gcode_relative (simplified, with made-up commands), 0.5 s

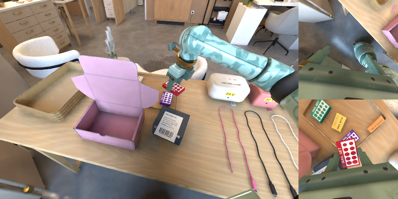R 547 -232 133, 19 9 -98, 48 -88 1, 55. L 363 440 312, 0 0 -100, 0 -100 0, 110. Base. Head -15 47. Camera 169 -20 491, 66 -17 -73, -26 -97 0

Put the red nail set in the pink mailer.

T1 G91 G1 X-121.6 Y27.0 Z31.9 A0.0 B0.0 C-14.1 S53.9
